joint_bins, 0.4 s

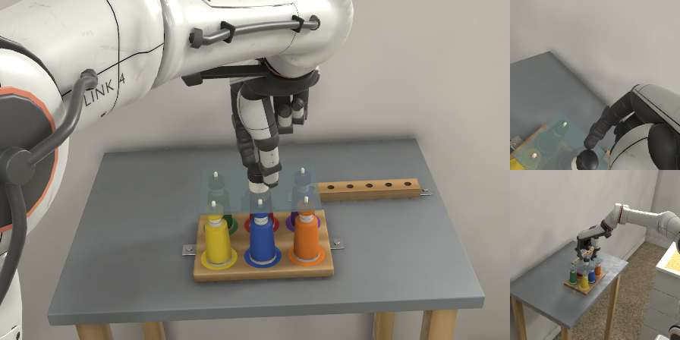R joints 26 10 97 17 56 -72, 638 -165 153, 0 1 -100, 97 25 0, 17, tips 12 40 177, 31 93 179, 10 63 99, -14 59 88, -31 58 79. Torso joints 342. Camera -87 -207 627, 83 6 -55, 4 -100 -5

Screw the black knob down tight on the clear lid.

128 128 128 128 128 128 0 129 138 127 127 118 126 128 128 128 128 128 128 128 128 128 128
